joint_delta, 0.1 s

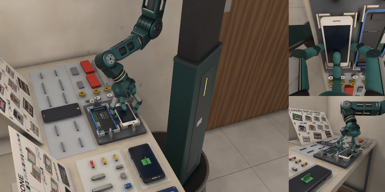R joints -86 7 82 35 -107 65, 43 303 29, 0 0 -100, 90 43 1, 55, tips 0 -47 152, 43 25 153, 9 -5 134. Torso joints 825. Base. Camera -661 1200 1030, 43 -64 -63, -82 -58 3

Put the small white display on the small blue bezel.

R500500500500500500506t500494500i503501500m500500500 B500500500
